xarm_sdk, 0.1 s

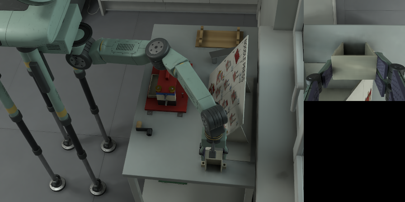R 790 -356 98, 0 0 -100, -100 1 0, 63. Base. Camera 840 -1179 1560, -17 57 -80, 98 15 -11
arm.set_servo_cartesian([789.7, -355.7, 98.0, 179.9, 0.1, -90.3])
arm.set_gripper_position(447)
base.move(0.0, 0.0, 0.0)

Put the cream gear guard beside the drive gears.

arm.set_servo_cartesian([789.8, -355.8, 115.6, 180.0, 0.1, -90.3])
arm.set_gripper_position(378)
base.move(-0.1, 0.2, 0.0)
